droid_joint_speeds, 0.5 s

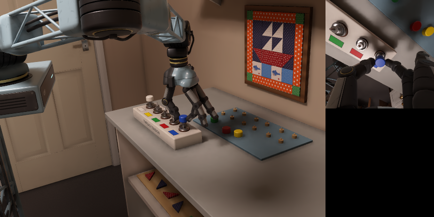R joints 54 78 78 123 -86 73 109, 599 18 101, 1 0 -100, 74 -67 1, 24, tips 0 -24 176, 30 106 172, 0 23 178, -30 94 176. Torso joints 570. Base. Camera 351 -1066 541, 15 93 -35, 98 -19 -8

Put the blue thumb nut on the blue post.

[-0.01, -0.05, -0.02, -0.01, 0.05, -0.05, 1.50, 0.94, 0.000, 0.000, 0.000, 0.000, 0.000, 0.000, 0.000, 0.000, 0.000, 0.000, 0.000, 0.000, -0.005, 0.000, 0.000, 0.000]
